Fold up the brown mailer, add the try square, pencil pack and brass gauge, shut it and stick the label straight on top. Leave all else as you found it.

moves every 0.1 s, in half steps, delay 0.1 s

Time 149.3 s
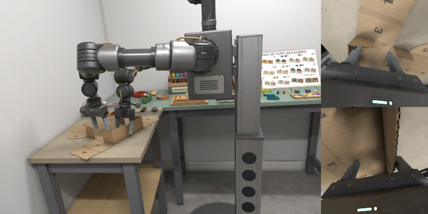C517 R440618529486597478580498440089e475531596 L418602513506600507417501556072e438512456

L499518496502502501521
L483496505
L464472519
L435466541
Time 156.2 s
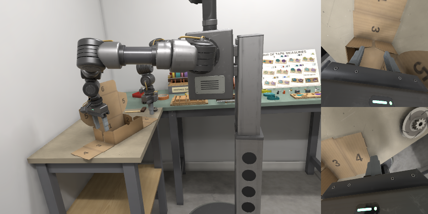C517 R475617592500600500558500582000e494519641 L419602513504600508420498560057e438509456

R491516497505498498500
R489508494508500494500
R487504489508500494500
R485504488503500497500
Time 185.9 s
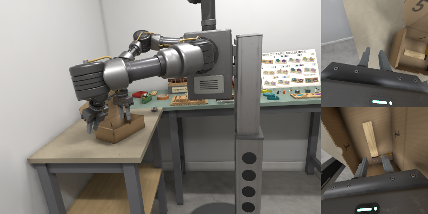C517 R442598547499600501419498559039e475500591 L412594493461588527557500582026e447524415

R501428498
R500458500
hold
hold
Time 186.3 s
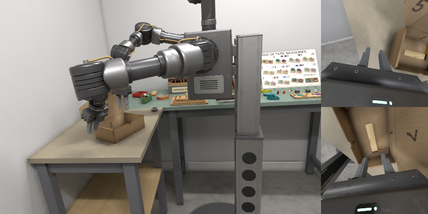C517 R442588547499600501419498559039e477493591 L412594493461588527557500582026e447524415

hold
hold
B500500505
B500500518
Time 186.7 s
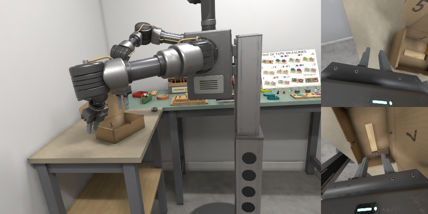C517 R442588547499600501419499559039e477493591 L412594493461588527557500582026e448524414

R501500498 L501500498 B500500536
R502500494502498501500 B500500551
R501498492 L501500492 B500500559
L502500494500498500500 B500500561
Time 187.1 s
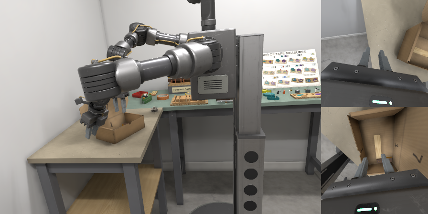C517 R439588529499600501411498546039e467493577 L417595471458588521545500589026e463524398

B501500556
L502498505500500500500 B501500545
B501500528
R499502504 L499500504 B500500510
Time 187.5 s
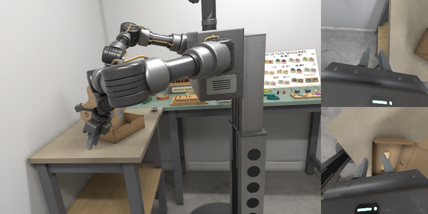C517 R438588511498600502406498534039e459493563 L425594450455588515532500595026e480524385

R500502506 L498500506
hold
hold
hold
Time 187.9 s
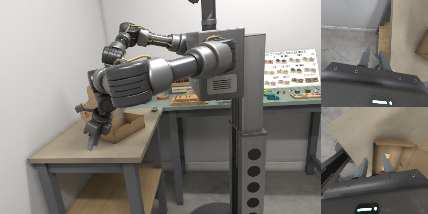C517 R438588512498600501406498534039e459493563 L424594451455588515532500595026e480524386

hold
R512484534500506500500 L499494460
R522466571500514500500 L498486419
R526450602500522500500 L501480388
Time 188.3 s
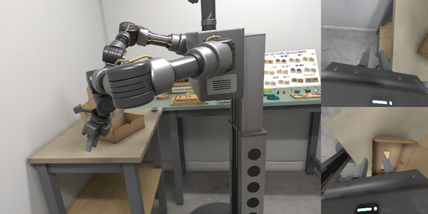C517 R441584521498600501408498540039e459490571 L424593440455588515532500595026e485523380

R530442614500528500500 L502478372
R525440623500534500500 L499476362
R521444624498536499540 L498478360
R511448627499540497540e543464621 L497480361
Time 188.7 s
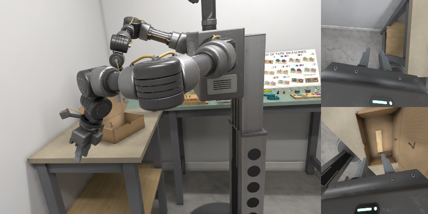C517 R445573542498600501418498558039e464482597 L424589415455588515532500595026e502522367

R503452630501542498540 L497478361
R494460633501546498533e558466603 L499476362e553484474
R483470634501550498500e558474594 L501478363e543484481
R470484629500550500500e548494580 L500480379
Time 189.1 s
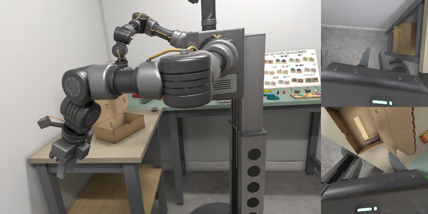C517 R444565570499600501442499581080e475476619 L423584386455588515532500595026e514519361

R457502625500552500500e533516569 L499484400
R444522618500552500500e518530553 L496490444
R433538614501550498500e503538535 L496496480
R429554602500546500500 L498500499
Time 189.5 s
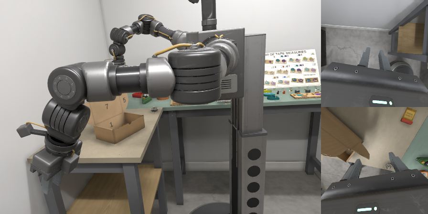C517 R434568595500600500475500597080e480481631 L423582373455588515532500595026e515518360

R425566593500542500500
R424578584502536501500
R423586577502532501500
R424594571501528503500
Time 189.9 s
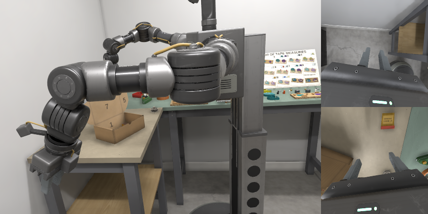C517 R418583613501600500503500600080e474494630 L423582373455588515532500595026e515518360

R430594567501524503500e458588468
R441588560501516503500e459594460
R453578549e465586454
R474546527e480552472
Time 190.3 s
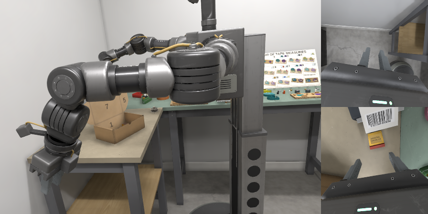C517 R406601626501600500515500599080e465512622 L423582373455588515532500595026e515518360

Re495518490
hold
hold
hold
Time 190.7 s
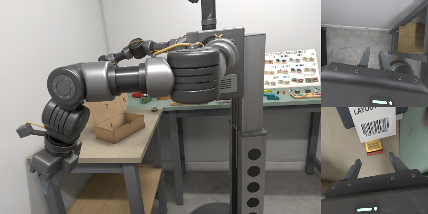C517 R405603627500600500515500599080e464514621 L423582373455588515532500595026e515518360

R498502499
hold
R498502499
hold
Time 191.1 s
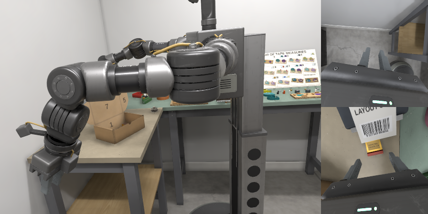C517 R405604627500600500515500599080e464514621 L423582373455588515532500595026e515518360

hold
hold
R497532501
R495560502500502500500e488558479
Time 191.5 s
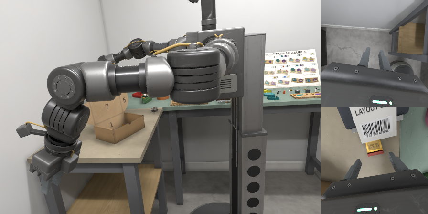C517 R405606627499600500515500599080e464516620 L423582373455588515532500595026e515518360

R495568502e489562477
R497554501500500500497
R500538500
R502524501500500500497
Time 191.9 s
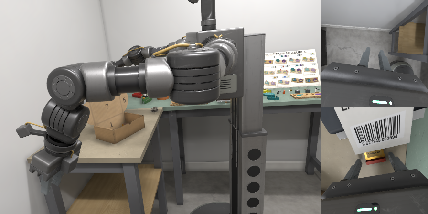C517 R404617627500600500515500599077e462526616 L423582373455588515532500595026e515518360

R502514501
R500506500500500500497
hold
R500500500500500500497
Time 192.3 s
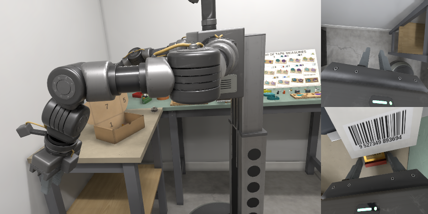C517 R404619627500600500515500599072e462528615 L423582373455588515532500595026e515518360

hold
R500498500500500500497
hold
R500500500500500500497
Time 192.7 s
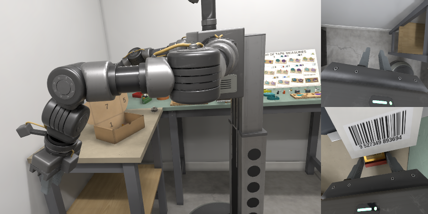C517 R404619627500600500515500599066e462528615 L423582373455588515532500595026e515518360

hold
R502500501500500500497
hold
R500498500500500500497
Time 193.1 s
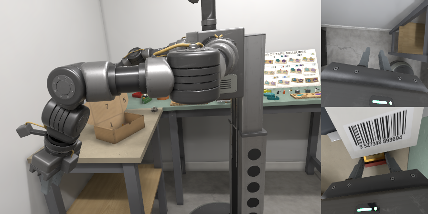C517 R404619627500600500515500599060e462528615 L423582373455588515532500595026e515518360

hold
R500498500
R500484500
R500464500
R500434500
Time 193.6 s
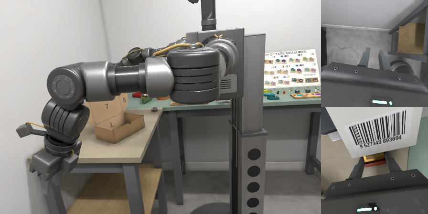C517 R404617627500600500515500599060e462525616 L423582373455588515532500595026e515518360

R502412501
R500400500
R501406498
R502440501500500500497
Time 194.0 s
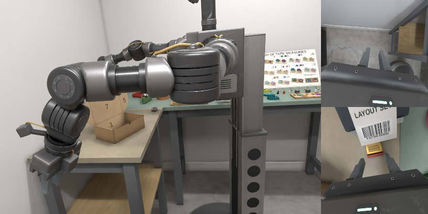C517 R404599627500600500515500599057e464512620 L423582373455588515532500595026e515518360

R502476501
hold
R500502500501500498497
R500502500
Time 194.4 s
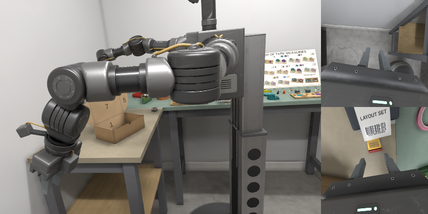C517 R404594627500600500515500599051e464510620 L423582373455588515532500595026e515518360

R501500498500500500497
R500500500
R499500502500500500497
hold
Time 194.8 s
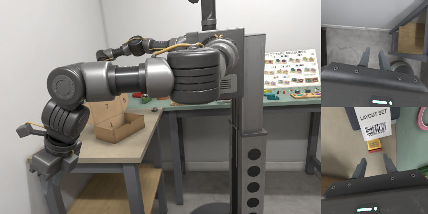C517 R404594627500600500515500599045e464510619 L423582373455588515532500595026e515518360

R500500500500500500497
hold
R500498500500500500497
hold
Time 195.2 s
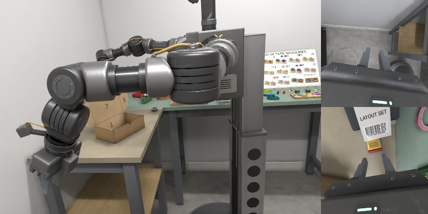C517 R404594627500600500515500599039e464510619 L423582373455588515532500595026e515518360

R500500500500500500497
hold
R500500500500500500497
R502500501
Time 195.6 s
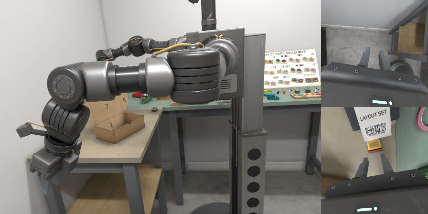C517 R404594627500600500515500599033e464510619 L423582373455588515532500595026e515518360

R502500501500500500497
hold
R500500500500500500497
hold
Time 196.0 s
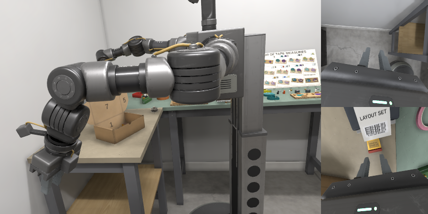C517 R404594627500600500515500599027e464510619 L423582373455588515532500595026e515518360

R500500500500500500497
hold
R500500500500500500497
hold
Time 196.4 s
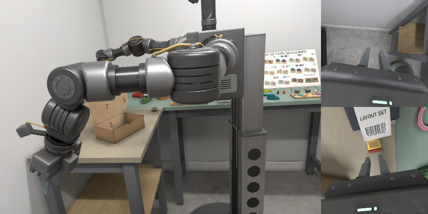C517 R404594627500600500515500599021e464510619 L423582373455588515532500595026e515518360

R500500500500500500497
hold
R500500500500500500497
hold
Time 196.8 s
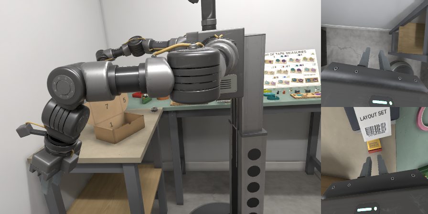C517 R404594627500600500515500599015e464510619 L423582373455588515532500595026e515518360

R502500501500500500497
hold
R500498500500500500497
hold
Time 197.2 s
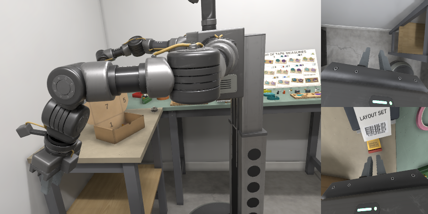C517 R404594627500600500515500599008e464510619 L423582373455588515532500595026e515518360

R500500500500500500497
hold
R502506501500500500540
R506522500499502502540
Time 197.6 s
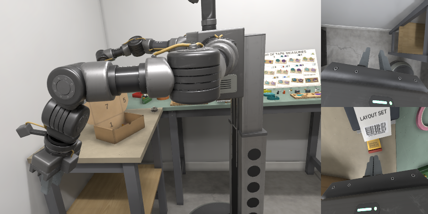C517 R404594627500600500515500599000e464510619 L423582373455588515532500595026e515518360

R509540499499502502540
R506554500500502500540
R502560501500500500540
R500562500500500500540
